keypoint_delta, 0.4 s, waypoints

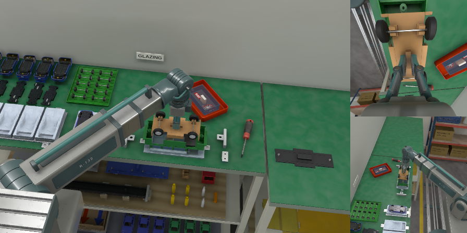R 71 1214 1056, 1 100 7, 9 -7 99, 10. Base. Camera 1337, 4 74 67, 100 -5 0

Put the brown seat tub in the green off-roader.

R500511499500500496499502487
